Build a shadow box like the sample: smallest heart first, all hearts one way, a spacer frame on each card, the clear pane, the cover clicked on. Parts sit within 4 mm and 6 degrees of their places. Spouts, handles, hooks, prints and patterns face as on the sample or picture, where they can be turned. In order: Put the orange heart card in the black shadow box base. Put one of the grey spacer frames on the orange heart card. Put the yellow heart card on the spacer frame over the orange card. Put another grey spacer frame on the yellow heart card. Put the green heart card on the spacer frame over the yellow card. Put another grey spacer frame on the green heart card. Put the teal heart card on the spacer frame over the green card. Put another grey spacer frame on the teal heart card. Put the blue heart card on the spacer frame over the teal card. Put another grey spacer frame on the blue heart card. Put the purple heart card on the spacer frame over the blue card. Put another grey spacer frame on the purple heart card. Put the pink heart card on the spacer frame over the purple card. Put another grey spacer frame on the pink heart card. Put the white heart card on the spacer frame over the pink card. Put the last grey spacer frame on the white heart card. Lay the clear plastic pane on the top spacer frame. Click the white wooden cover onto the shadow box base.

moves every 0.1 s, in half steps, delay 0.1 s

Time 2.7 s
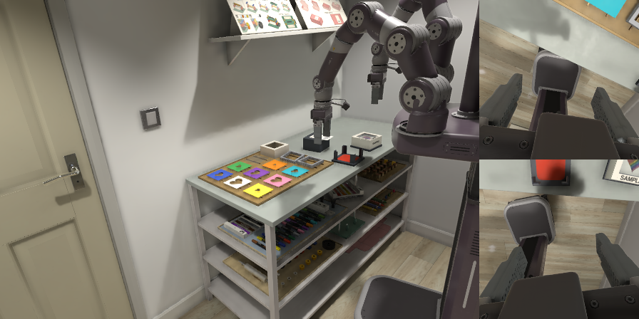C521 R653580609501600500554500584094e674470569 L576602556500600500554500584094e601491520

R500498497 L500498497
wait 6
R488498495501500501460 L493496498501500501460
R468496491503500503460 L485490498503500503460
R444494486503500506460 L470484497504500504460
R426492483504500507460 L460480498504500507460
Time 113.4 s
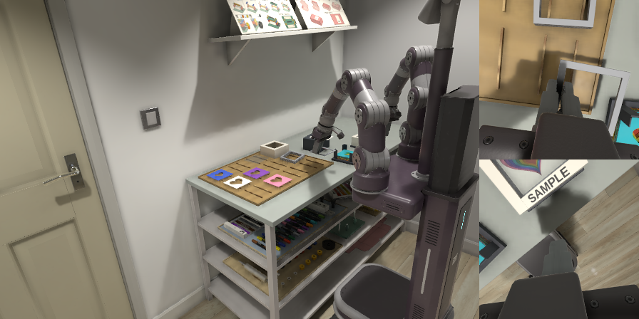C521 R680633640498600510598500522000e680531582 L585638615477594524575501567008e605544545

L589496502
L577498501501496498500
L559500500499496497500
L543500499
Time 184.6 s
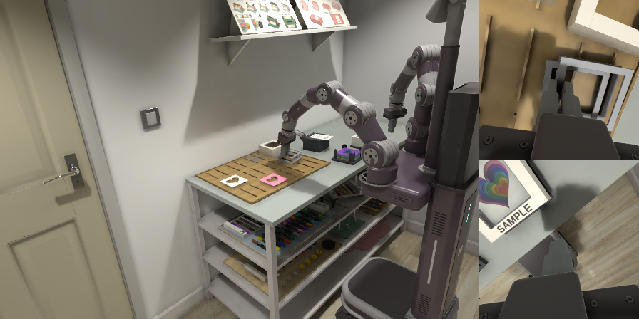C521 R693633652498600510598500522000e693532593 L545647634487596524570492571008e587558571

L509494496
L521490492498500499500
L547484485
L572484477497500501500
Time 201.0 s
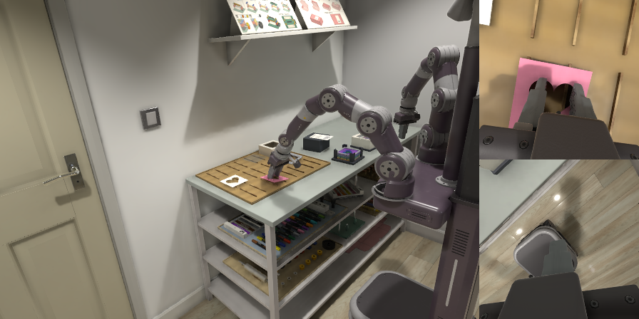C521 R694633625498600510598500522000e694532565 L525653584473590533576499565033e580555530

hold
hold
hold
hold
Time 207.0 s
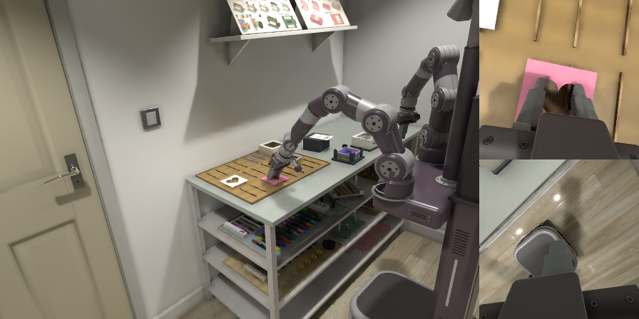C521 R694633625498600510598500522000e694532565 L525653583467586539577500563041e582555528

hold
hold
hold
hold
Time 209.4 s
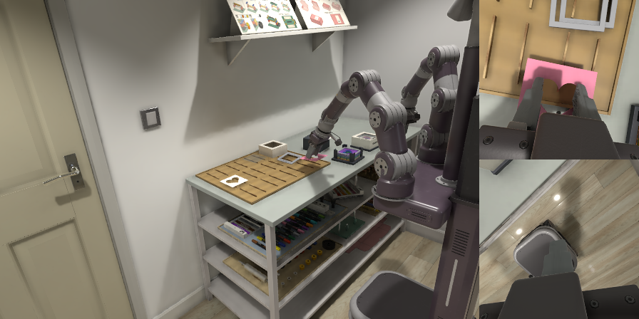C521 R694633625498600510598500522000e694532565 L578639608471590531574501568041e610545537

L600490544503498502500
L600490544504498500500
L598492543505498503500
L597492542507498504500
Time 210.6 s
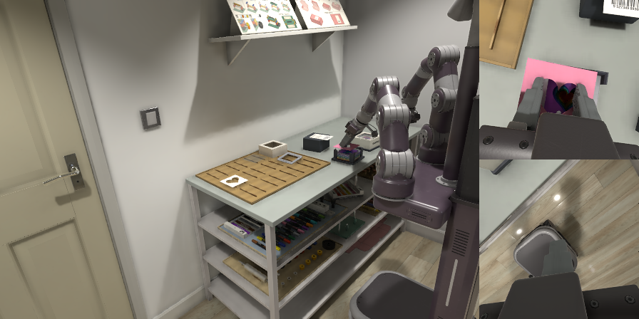C521 R694633625498600510598500522000e694532565 L622636628463585536571501571041e633554548

L499498497
hold
hold
hold
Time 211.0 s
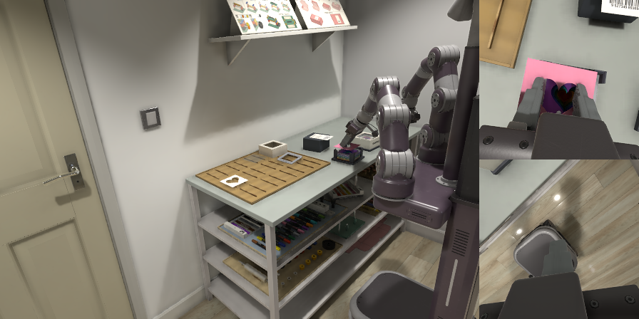C521 R694633625498600510598500522000e694532565 L622636629463585536571501571041e633554548

hold
L507500504500498500500
L514502511500496500500
L518512516500496500500
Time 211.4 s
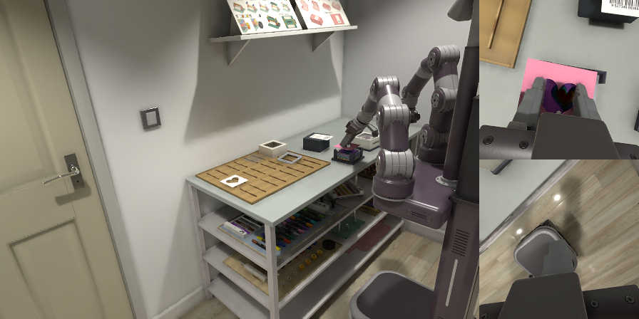C521 R694633625498600510598500522000e694532565 L623636629463585536570501571041e633554548

L515520514500496500500
L509522508
L503520502
L499522497
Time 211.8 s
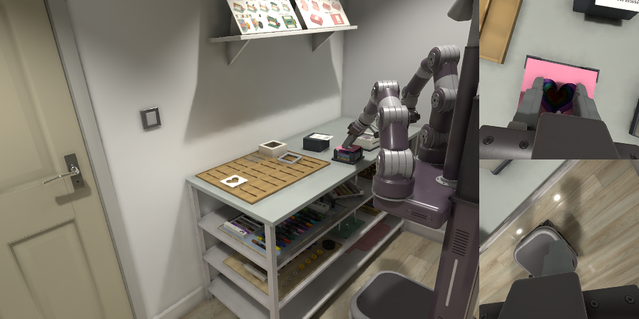C521 R694633625498600510598500522000e694532565 L626640632461586534568501573041e636558552

L500520496
L499514497
L501508498
hold
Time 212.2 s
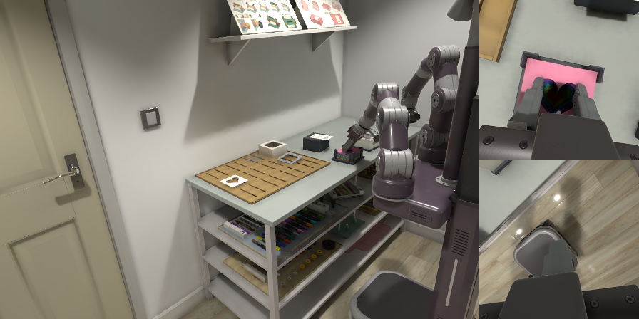C521 R694633625498600510598500522000e694532565 L626644632462586535568501573041e636560553

hold
L499498497
hold
hold
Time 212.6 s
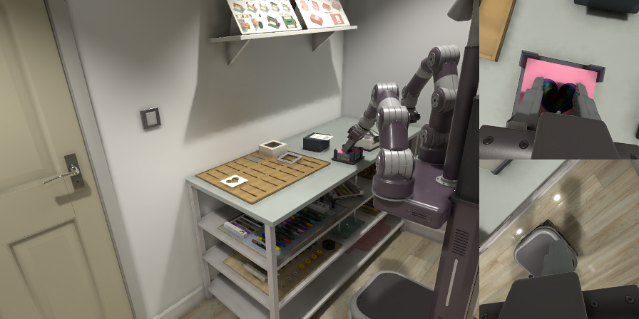C521 R694633625498600510598500522000e694532565 L626645632462586535568501573041e636561553

L499498497501500498494
hold
L499498497500500500500
hold
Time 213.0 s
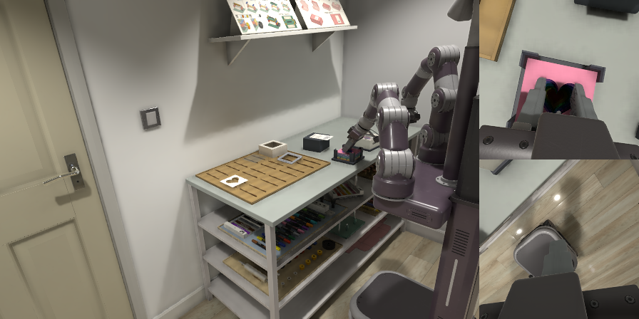C521 R694633625498600510598500522000e694532565 L626645632462586535568500573035e636560553

hold
hold
L499484497500500500484
L498470499
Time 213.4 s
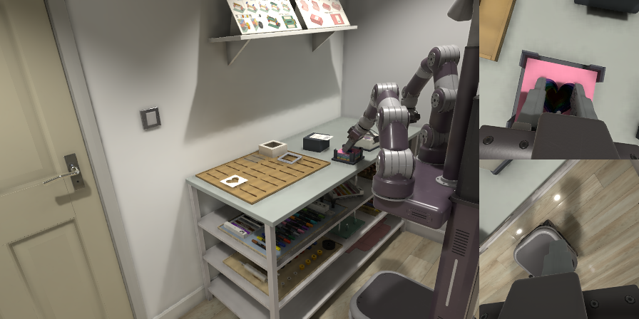C521 R694633625498600510598500522000e694532565 L626645632462586535568501573035e636561553

L491460499
L481462497
L453474496
L424484497499500497500
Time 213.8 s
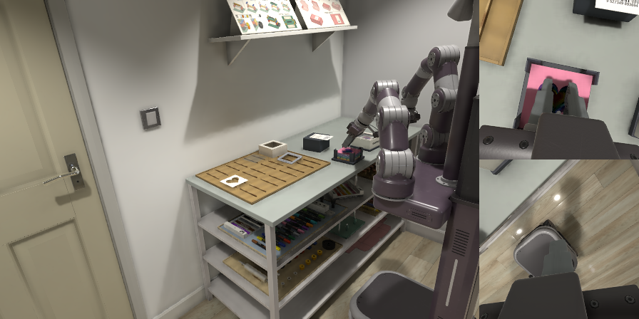C521 R694633625498600510598500522000e694532565 L624638632462586535569501573019e635557551

L402496495
L392502496497500498500
L389506496497502498500
L392510496
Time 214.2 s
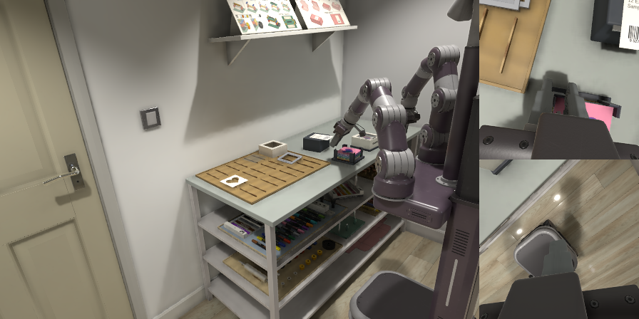C521 R694633625498600510598500522000e694532565 L603637632464587533569501573019e622555551

L390510494499500497500
L390512494
L390512494498500499500
L390512494498502499500
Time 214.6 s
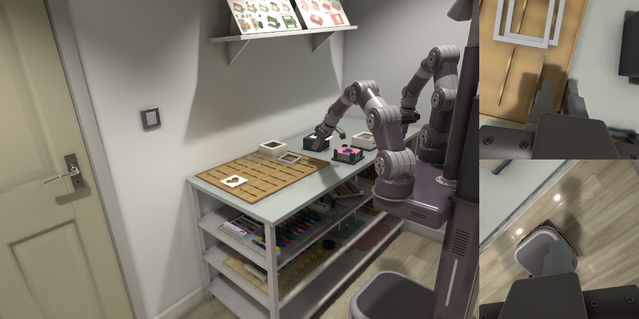C521 R694633625498600510598500522000e694532565 L583640631466588533569500572019e613557552

L390512494498502499500
L392512496498500499500
L403512496498500499500
L419510496
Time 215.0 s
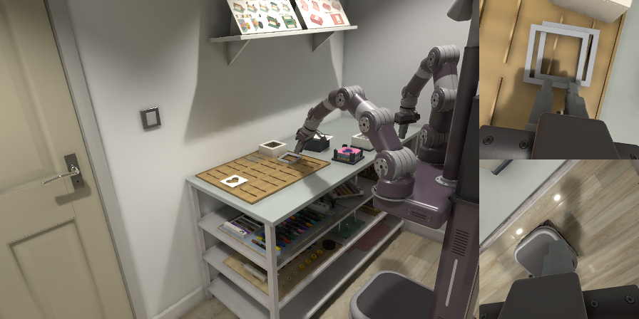C521 R694633625498600510598500522000e694532565 L560643630468589532570500571019e601562553

L440506498500500500500
L457504497
L472500496500500500500
L482500498
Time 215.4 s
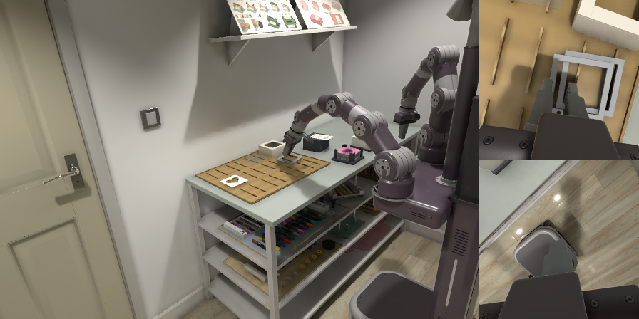C521 R694633625498600510598500522000e694532565 L545645630469590531570500571019e592568554

hold
hold
hold
hold
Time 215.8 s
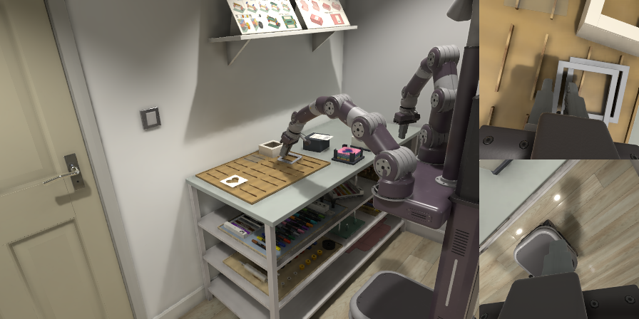C521 R694633625498600510598500522000e694532565 L544645630469590531570500571019e592568555

L499502497503500499500
L498506499508500498500
L497514501512498496500
L499520502515498495500
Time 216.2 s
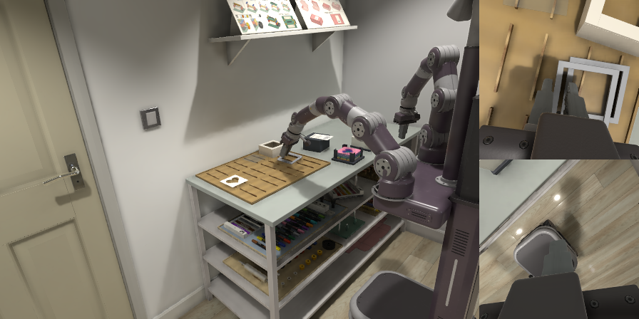C521 R694633625498600510598500522000e694532565 L544646630469589533570498571019e591568554

L499524502
L499524497506500499500
L499518497
L499510497
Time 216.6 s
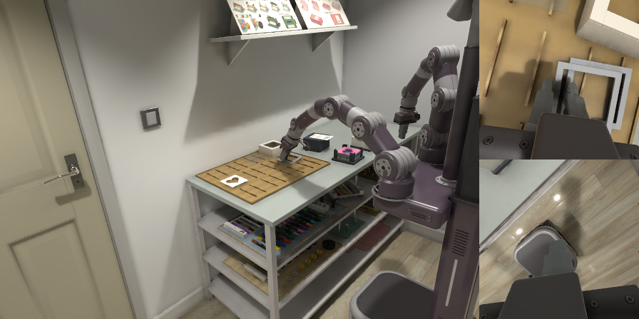C521 R694633625498600510598500522000e694532565 L543651631471587539569492571019e590569554

L501504498
hold
hold
hold
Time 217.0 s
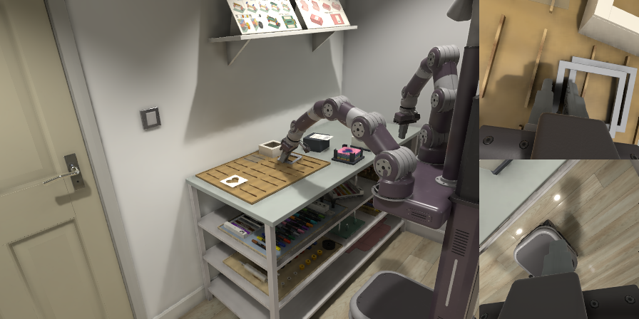C521 R694633625498600510598500522000e694532565 L543652631471587539569491571019e590570554

L499498497500500500488
hold
hold
hold
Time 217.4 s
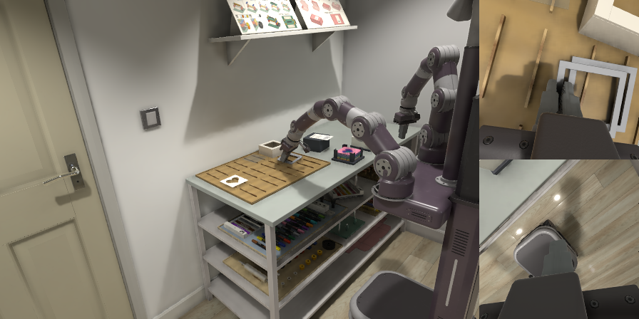C521 R694633625498600510598500522000e694532565 L543652630471587539569491571008e590570554

hold
hold
hold
L501486498
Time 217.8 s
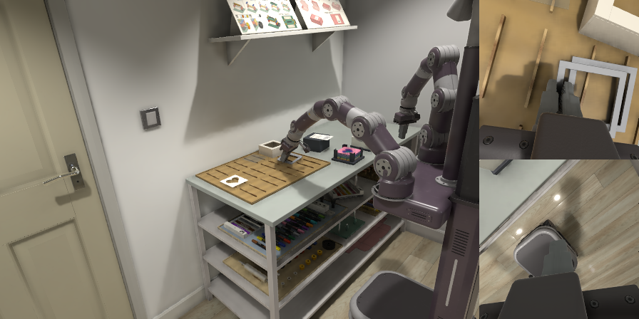C521 R694633625498600510598500522000e694532565 L543652630471587539569491571008e590570554

L505472496
L523462493
L546462487497500501500
L576460481
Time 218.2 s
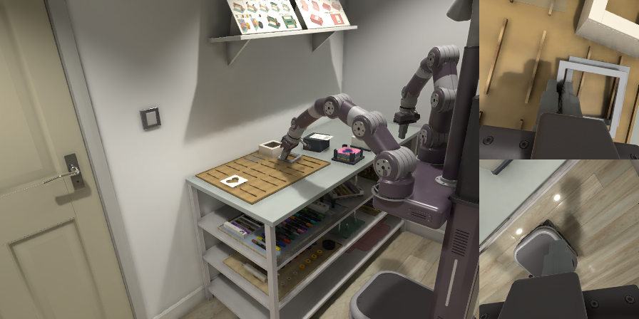C521 R694633625498600510598500522000e694532565 L546647630471587539569491571008e593564552

L597462478496500500500
L609466474494502501500
L612470472494502501500
L614476473
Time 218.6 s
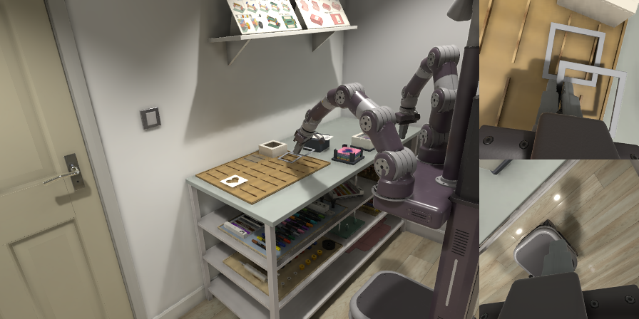C521 R694633625498600510598500522000e694532565 L566640625470588537570495571008e605554547

L616482474496500500500
L617488472493500500500
L615492471493500500500
L607494473496502500500
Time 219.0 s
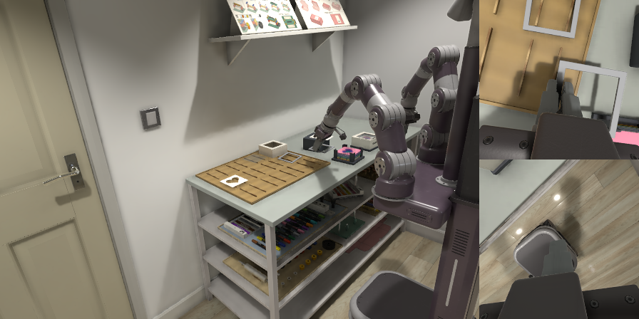C521 R694633625498600510598500522000e694532566 L587637621469589534570497571008e615549543

L593496476496502500500
L571498481
L552500485
L534500491498500499500
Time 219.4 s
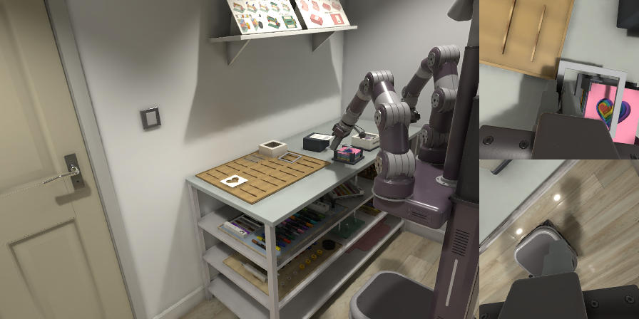C521 R694633625498600510598500522000e694532566 L606636617469589532571499571008e624547540

L520498494
L509498496498500499500
hold
hold
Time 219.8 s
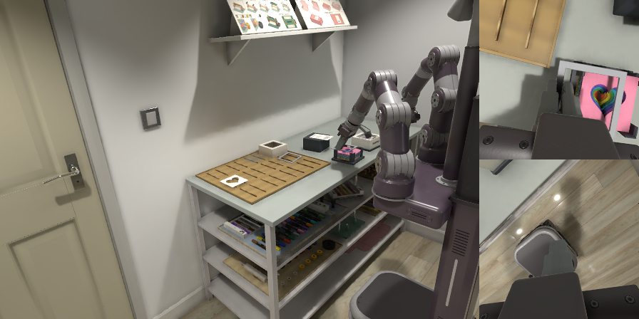C521 R694633625498600510598500522000e694532565 L611636616469590531570500571008e626547539

L499498497
hold
hold
hold
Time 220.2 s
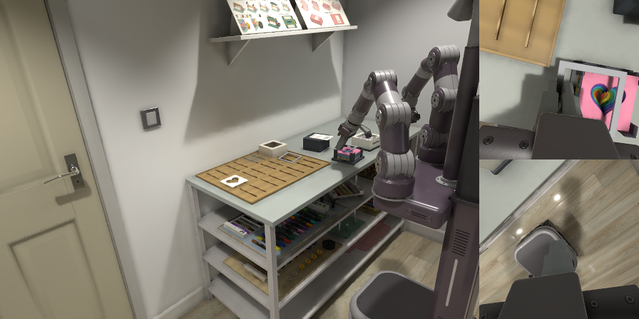C521 R694633625498600510598500522000e694532565 L611636616469590531571500571008e626547539

L509500508
L520500517
L531504529
L537510535500498500500
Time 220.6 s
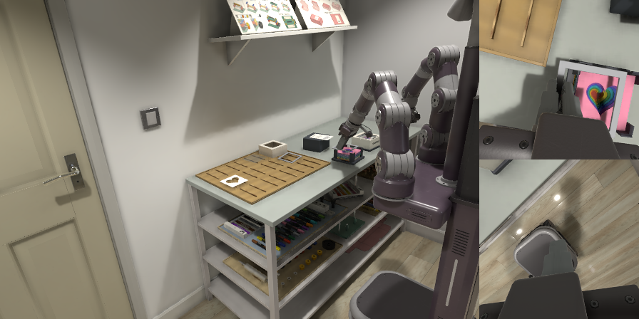C521 R694633625498600510598500522000e694532565 L614636618469590531571500571008e628549542

L530518528
L516522515
L505522503
L501520498
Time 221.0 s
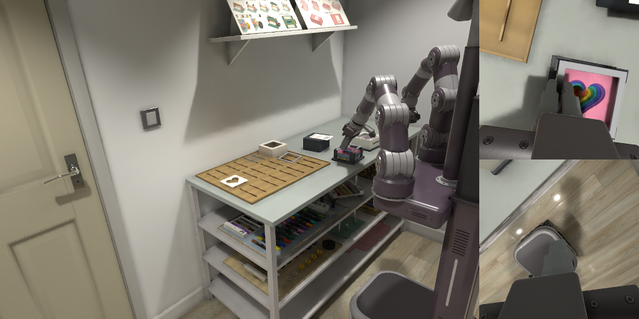C521 R694633625498600510598500522000e694532565 L619640624469590530570500572008e630553547

L499516497
L499510497
L499504497
hold
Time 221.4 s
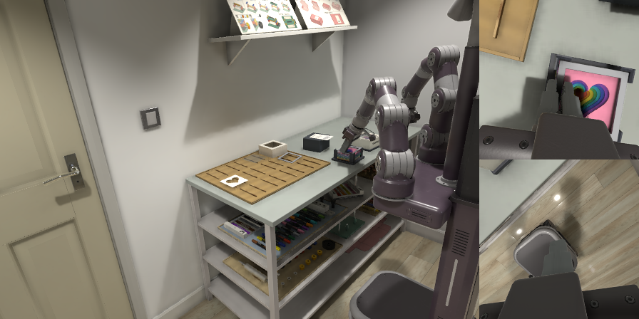C521 R694633625498600510598500522000e694532565 L619643624469590531570500571008e630554548

hold
hold
L501498498500500500509
hold
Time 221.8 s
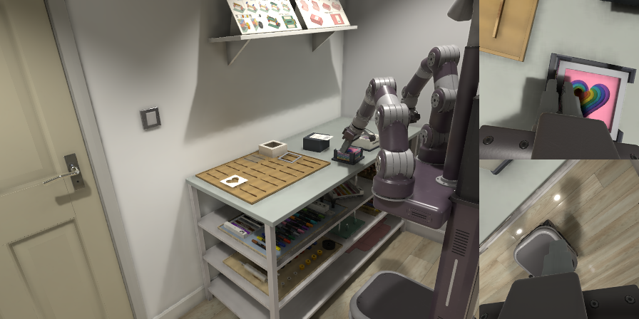C521 R694633625498600510598500522000e694532565 L619643623469590531570500571008e630554548

hold
hold
hold
hold
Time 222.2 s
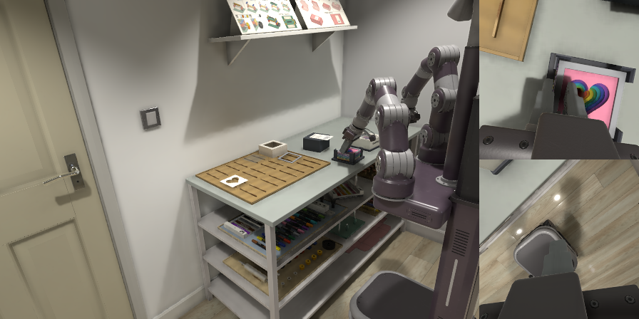C521 R694633625498600510598500522000e694532565 L619643624469590531570500571017e630554548

hold
L499484497501500498527
L497470498
L485464493500500500500
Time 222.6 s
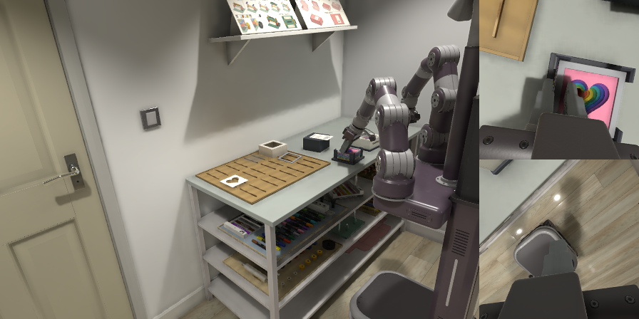C521 R694633625498600510598500522000e694532565 L619643624469590531570500571029e630554548

L470468488
L442482480498502499500
L416494473
L398504467498502499500
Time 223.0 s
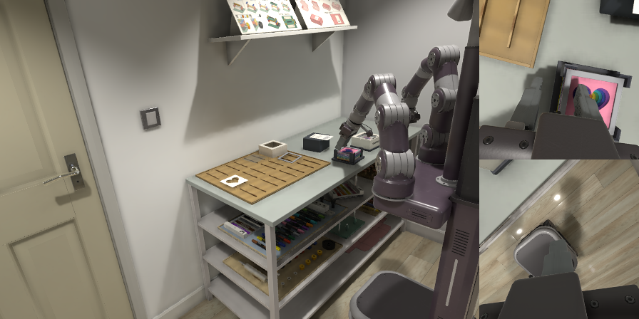C521 R694633625498600510598500522000e694532565 L613637622470590531570500571044e627550544

Re500502500 L392506465498502499500e449482487
L390506464
L390506464498500499500
L390506464
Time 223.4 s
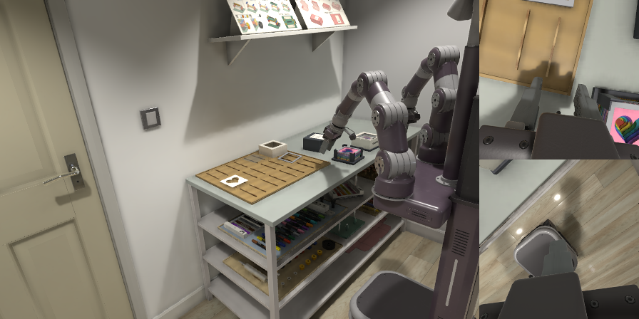C521 R694633625498600510598500522000e694532565 L588638614471591530572499570044e613546540

L389504466500502500500
L390506464
L389506463501502503500
L389506463
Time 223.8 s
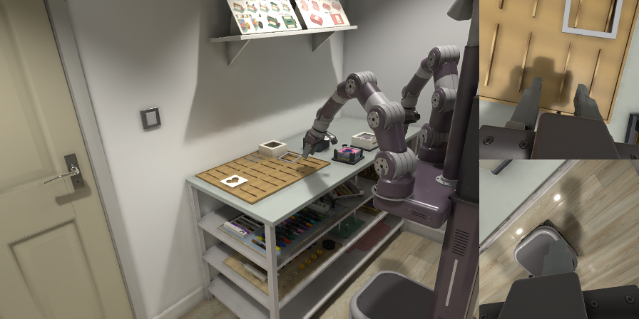C521 R694633625498600510598500522000e694532565 L566640607473591530573499569044e602547538

L390504464502502504500
L390504464
L390506464502502504500
L388506465504502505500
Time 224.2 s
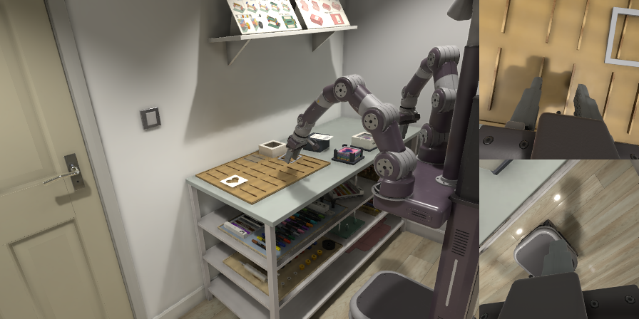C521 R694633625498600510598500522000e694532565 L543641599472591532574499568044e591550535

L388504465504500505500
L390506464504500505500
L390506464506502506500
L390504464505502508500
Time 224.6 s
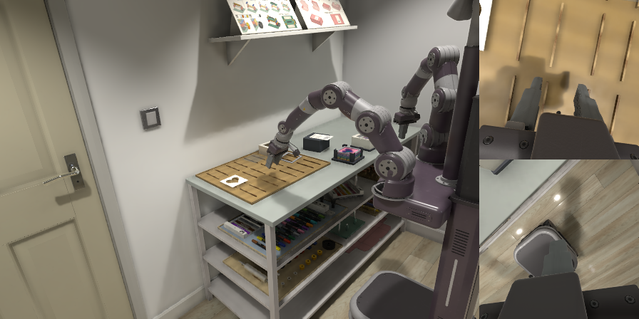C521 R694633625498600510598500522000e694532565 L523643593470589534574499567044e582554533

L390504464505502508500
L391506467506500506500
L393506468507502507500
L403504470507502507500
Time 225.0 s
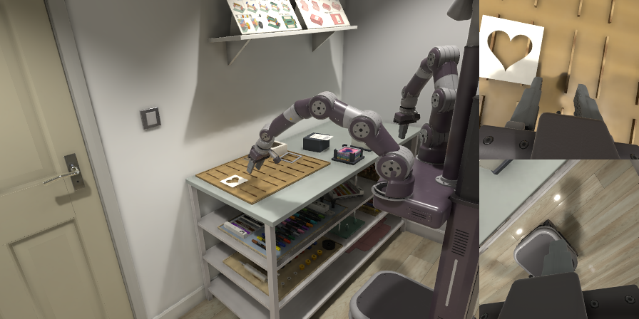C521 R694633625498600510598500522000e694532565 L497644585467586538575500566044e567565529

L417504474506500506500
L439502480504500505500
L458500488504500505500
L475498494
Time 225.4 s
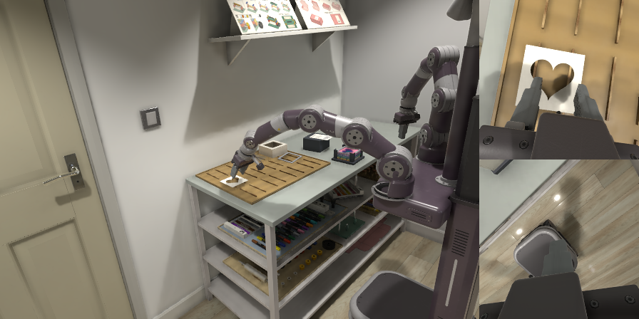C521 R694633625498600510598500522000e694532565 L482645580465584541576500565044e560572526

L486498496
L494498498
hold
hold
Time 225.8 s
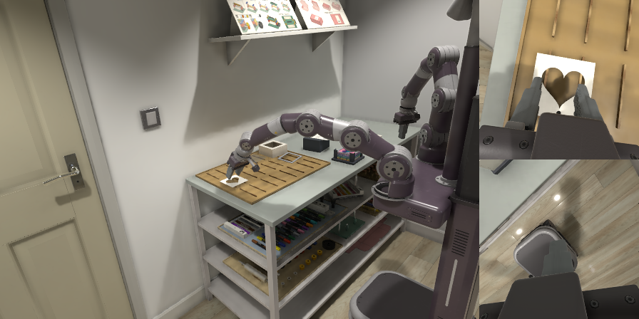C521 R694633625498600510598500522000e694532565 L478646579464583542576500565044e558575526

hold
hold
hold
L503498499
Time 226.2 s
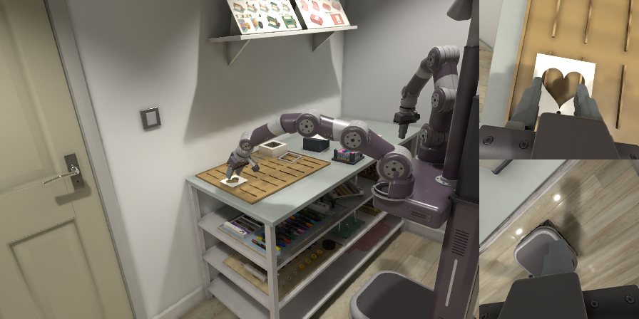C521 R694633625498600510598500522000e694532565 L478646579464583542576500565044e558575526

hold
hold
hold
hold
